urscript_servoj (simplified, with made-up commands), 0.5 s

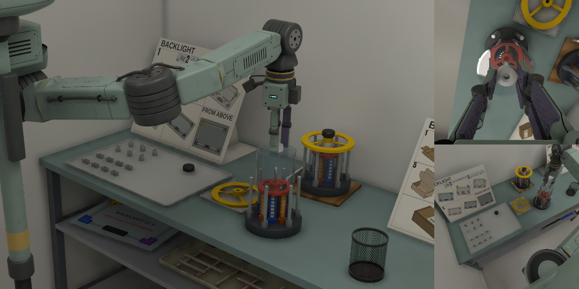R joints 85 100 -82 84 -81 99 -109, 647 -383 218, 0 -1 -100, 94 33 0, 29. Torso joints 587. Camera -604 -1301 827, 70 61 -37, 67 -75 2
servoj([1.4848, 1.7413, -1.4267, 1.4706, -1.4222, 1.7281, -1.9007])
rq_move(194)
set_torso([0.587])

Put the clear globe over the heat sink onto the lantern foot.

servoj([1.4925, 1.6863, -1.4743, 1.4977, -1.4630, 1.6769, -1.8929])
rq_move(210)
